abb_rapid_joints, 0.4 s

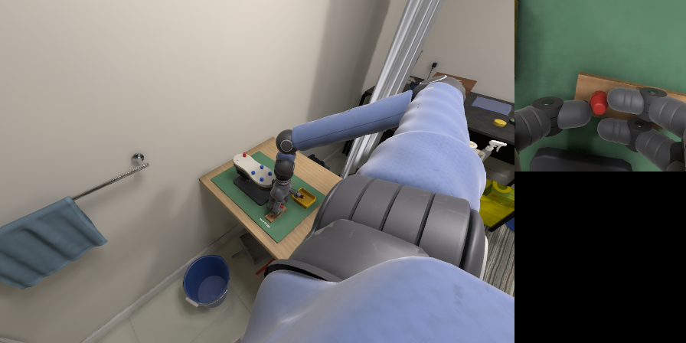R joints -16 87 -16 119 -62 -18 23, 418 -599 28, 0 0 -100, -2 100 0, 9, tips 0 -19 159, 15 15 160, -15 9 160. Torso joints 828. Base. Head -50 44. Camera 106 -73 848, 46 -55 -70, -76 -65 0
MoveAbsJ [-16.2,86.9,-15.9,118.6,-62.4,-17.9,22.9], vmax, fine, tool0;
g_MoveTo 8.7;
Set_thumb [0.0,-19.2,158.9];
Set_index [15.2,15.3,159.9];
Set_middle [-15.2,8.8,159.9];
Set_torso [828.3];
Set_base [0.0,0.0,0.0];
Set_head [-49.7,43.9];

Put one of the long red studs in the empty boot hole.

g_MoveTo 0.0;
Set_thumb [0.0,-15.8,157.5];
Set_index [15.2,14.1,159.1];
Set_middle [-15.2,8.8,160.1];
Set_base [0.1,0.1,0.0];
